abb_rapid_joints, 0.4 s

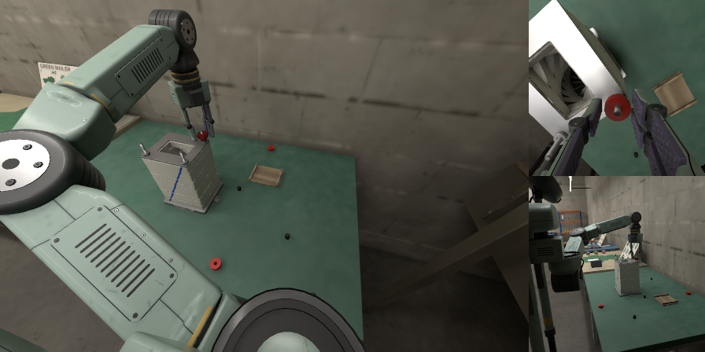R joints -82 113 80 79 69 103 -56, 657 345 254, 0 0 -100, 81 -59 0, 37. Torso joints 599. Base. Camera 234 23 570, 67 20 -71, 28 -96 0
MoveAbsJ [-81.6,112.9,80.0,78.5,69.0,103.4,-55.6], vmax, fine, tool0;
g_MoveTo 36.8;
Set_torso [598.8];
Set_base [0.0,0.0,0.0];

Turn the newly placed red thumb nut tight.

MoveAbsJ [-81.8,114.4,81.7,78.7,67.5,102.2,-110.1], vmax, fine, tool0;
Set_base [0.0,0.3,0.0];
